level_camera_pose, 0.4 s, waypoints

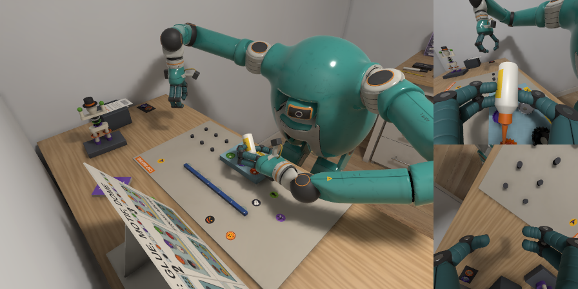R -158 438 874, 0 100 1, -17 1 -99, 48, tips 0 -33 129, 12 32 130, -12 32 130. L 71 478 628, -51 11 85, 85 24 47, 25, tips 0 23 129, 12 -20 131, -12 -18 131. Base. Camera 557, -3 59 81, 100 5 0
R461610469500600501483501401048t500500500i500500500m500500500 L518620407449511585585524547025t500500500i500500500m500500500 B500500500

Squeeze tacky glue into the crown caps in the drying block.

L516616406449512585584529546010t500493497i500508497m500504498
